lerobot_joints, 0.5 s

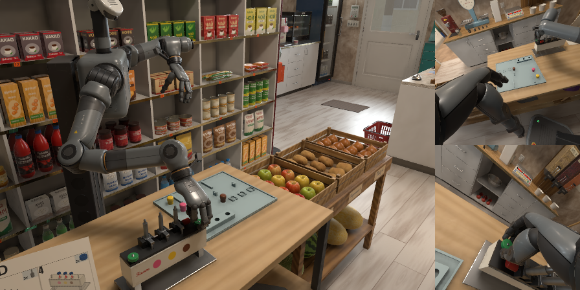R joints -25 42 26 109 20 -75 52, 353 -653 996, 0 0 -100, 47 -88 0, 19, tips 16 30 123, 25 65 124, 6 66 124, -13 41 60. L joints 79 64 -59 127 -81 64 -136, 320 -35 1220, -36 -12 -92, -69 69 19, 96, tips 17 13 122, 29 -106 123, 6 -107 125, -18 -107 121. Torso joints 781. Base. Camera 262 -1512 1616, 16 90 -40, 99 -17 0
{"right_j1.pos": -24.5, "right_j2.pos": 41.9, "right_j3.pos": 26.3, "right_j4.pos": 109.1, "right_j5.pos": 19.8, "right_j6.pos": -74.7, "right_j7.pos": 51.7, "right_grip.pos": 20, "right_thumb_x.pos": 16.1, "right_thumb_y.pos": 29.7, "right_thumb_z.pos": 123.0, "right_index_x.pos": 25.1, "right_index_y.pos": 64.9, "right_index_z.pos": 124.5, "right_middle_x.pos": 5.6, "right_middle_y.pos": 65.7, "right_middle_z.pos": 124.1, "right_ring_x.pos": -13.3, "right_ring_y.pos": 40.8, "right_ring_z.pos": 60.0, "left_j1.pos": 79.3, "left_j2.pos": 64.3, "left_j3.pos": -58.7, "left_j4.pos": 127.2, "left_j5.pos": -81.0, "left_j6.pos": 64.5, "left_j7.pos": -135.6, "left_grip.pos": 100, "left_thumb_x.pos": 16.9, "left_thumb_y.pos": 12.6, "left_thumb_z.pos": 122.0, "left_index_x.pos": 29.1, "left_index_y.pos": -106.0, "left_index_z.pos": 123.5, "left_middle_x.pos": 5.6, "left_middle_y.pos": -106.9, "left_middle_z.pos": 124.6, "left_ring_x.pos": -18.0, "left_ring_y.pos": -107.0, "left_ring_z.pos": 121.0, "t1.pos": 780.8, "forward.pos": 0.0, "left.pos": 0.0, "turn_left.pos": 0.0}

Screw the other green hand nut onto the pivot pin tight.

{"right_j1.pos": -2.1, "right_j2.pos": 37.2, "right_j3.pos": 20.0, "right_j4.pos": 93.8, "right_j5.pos": -2.0, "right_j6.pos": -109.1, "right_j7.pos": 93.6, "right_grip.pos": 4, "right_thumb_x.pos": 17.4, "right_thumb_y.pos": 40.8, "right_thumb_z.pos": 120.0, "right_index_x.pos": 24.6, "right_index_y.pos": 60.3, "right_index_z.pos": 123.0, "right_middle_x.pos": 5.6, "right_middle_y.pos": 60.3, "right_middle_z.pos": 122.2, "right_ring_x.pos": -13.3, "right_ring_y.pos": 42.1, "right_ring_z.pos": 57.1, "left_j1.pos": 79.2, "left_j2.pos": 64.5, "left_j3.pos": -58.6, "left_j4.pos": 127.5, "left_j5.pos": -81.1, "left_j6.pos": 64.4, "left_j7.pos": -135.5, "left_grip.pos": 100, "left_thumb_x.pos": 16.8, "left_thumb_y.pos": 12.6, "left_thumb_z.pos": 122.0, "left_index_x.pos": 29.1, "left_index_y.pos": -106.0, "left_index_z.pos": 123.5, "left_middle_x.pos": 5.6, "left_middle_y.pos": -106.9, "left_middle_z.pos": 124.6, "left_ring_x.pos": -18.0, "left_ring_y.pos": -107.0, "left_ring_z.pos": 121.0, "t1.pos": 781.6, "forward.pos": -0.1, "left.pos": 0.0, "turn_left.pos": 0.0}
